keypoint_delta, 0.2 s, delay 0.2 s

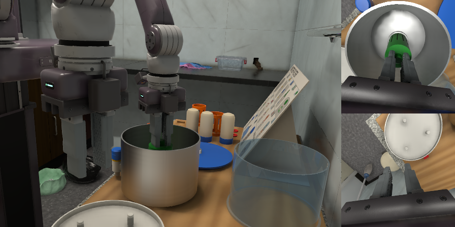R -100 171 362, 0 100 0, 65 0 76, 28. L -12 244 644, 0 100 0, 89 0 46, 16. Base. Camera 375, 1 27 96, 100 -4 0

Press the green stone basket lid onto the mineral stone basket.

R502501498500500500500500500 L500497499492499497507499504 B500500500
